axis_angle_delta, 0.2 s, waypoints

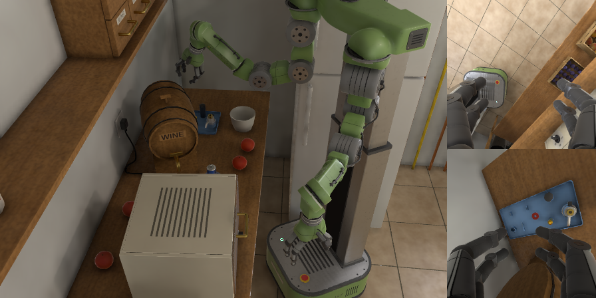R 468 -498 274, 22 -31 -92, -63 68 -38, 42, tips 19 -29 147, 18 29 147, -18 29 147, -18 -29 147. L 372 447 132, 0 0 -100, 100 9 0, 106, tips 18 61 147, 18 -61 147, -18 -61 147, -18 60 146. Base. Camera 871 1171 1286, -24 -72 -65, -94 35 -4

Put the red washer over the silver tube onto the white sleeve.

right position: 1.0 -2.0 -5.1; rotation: 0.64 0.25 -0.73 9.6; gripper: 4.2; thumb: 0.0 0.0 0.0; index: 0.0 0.0 0.0; middle: 0.0 0.0 0.0; ring: 0.0 0.0 0.0
left position: 0.0 0.0 0.0; rotation: 0.76 0.65 -0.03 0.1; gripper: 10.6; thumb: 0.0 0.0 0.0; index: 0.0 0.0 0.0; middle: 0.0 0.0 0.0; ring: 0.0 0.0 0.0
base: 0.0 0.0 0.0
